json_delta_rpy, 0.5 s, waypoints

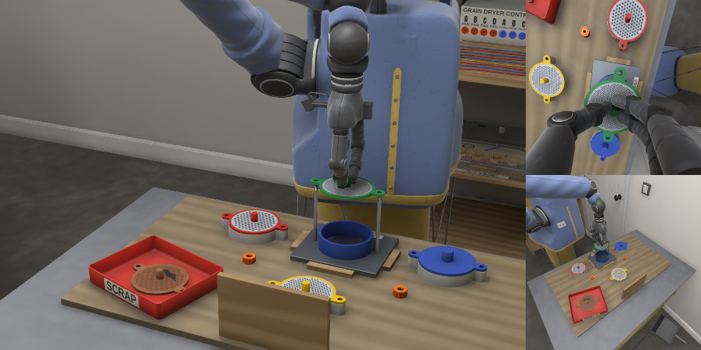R 559 -29 186, 0 0 -100, -99 14 0, 2, tips 0 -14 176, 15 6 176, -15 15 178. Base. Camera 2094 104 874, -90 -17 -41, -18 98 -1

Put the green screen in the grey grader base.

{"arm": {"position": {"x": 0.5, "y": 0.5, "z": -39.4}, "rotation": {"roll": 0.0, "pitch": 0.1, "yaw": 0.5}, "grip": 0.00, "thumb": {"thumb_x": 0.0, "thumb_y": 3.4, "thumb_z": -1.4}, "index": {"index_x": 0.0, "index_y": -0.1, "index_z": 0.0}, "middle": {"middle_x": 0.0, "middle_y": -6.2, "middle_z": -2.1}}}
